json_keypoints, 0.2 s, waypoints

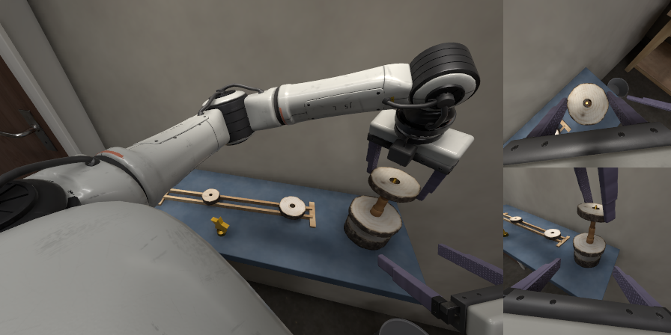R 517 10 98, 44 73 -53, 86 -52 0, 128. L 587 116 194, 42 -1 -91, -3 -100 0, 96. Base. Head 49 40. Camera 126 64 515, 50 58 -64, 75 -66 0
{"right": {"points": [464.1, -77.1, 161.2, 453.3, 48.4, 97.8, 579.9, -28.3, 97.2]}, "left": {"points": [537.0, 116.7, 302.9, 585.8, 57.5, 193.9, 589.0, 173.6, 194.1]}, "base": [0.0, 0.0, 0.000], "head": [0.851, 0.698]}

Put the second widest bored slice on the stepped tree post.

{"right": {"points": [464.0, -77.1, 161.3, 453.2, 48.4, 97.9, 579.8, -28.3, 97.4]}, "left": {"points": [536.3, 117.3, 274.9, 585.2, 63.1, 165.9, 588.1, 169.3, 166.1]}, "base": [-0.1, 0.0, 0.000]}
